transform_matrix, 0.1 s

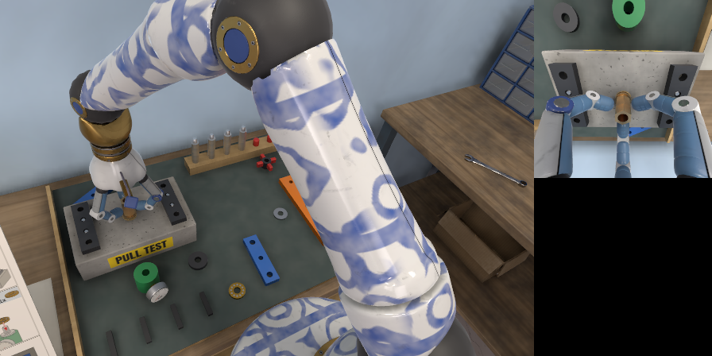R 523 199 876, 0 0 -100, 49 87 0, 28, tips 0 -22 132, 19 11 133, -20 11 132. Base. Camera 42 229 1453, 56 -40 -73, -47 -88 11
matrix: -0.871 0.491 0.001 0.523 0.491 0.871 -0.001 0.199 -0.001 -0.001 -1.000 0.876; gripper: 0.028; thumb: 0.000 -0.022 0.132; index: 0.019 0.011 0.133; middle: -0.020 0.011 0.132
base: 0.000 0.000 0.000

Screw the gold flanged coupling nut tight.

matrix: -0.999 0.051 -0.004 0.523 0.051 0.999 -0.003 0.199 0.004 -0.003 -1.000 0.876; gripper: 0.029; index: 0.019 0.011 0.132; middle: -0.019 0.011 0.132
